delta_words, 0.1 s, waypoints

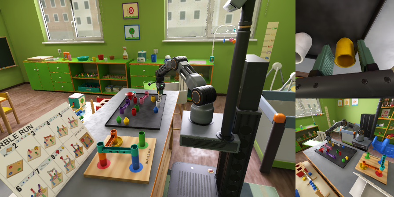R 95 584 1485, 0 100 0, -28 0 96, 48. Base. Camera 624, -1 40 92, 100 4 0

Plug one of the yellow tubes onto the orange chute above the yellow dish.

R right 0 close 40 B500500500
